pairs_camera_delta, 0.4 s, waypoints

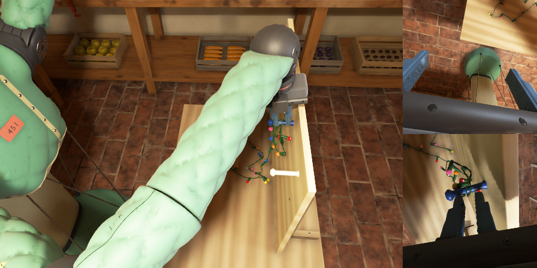R 190 -34 710, 27 58 77, 96 -9 -27, 16. L 15 -424 809, 6 59 80, -10 80 -59, 110. Camera 1777, -6 -59 -80

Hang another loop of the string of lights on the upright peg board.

R: position x=-11 y=-12 z=-15 rotation rx=-0.3 ry=+1.7 rz=-1.2 grip=+4 | L: position x=+0 y=+0 z=+0 rotation rx=+0.0 ry=+0.0 rz=+0.0
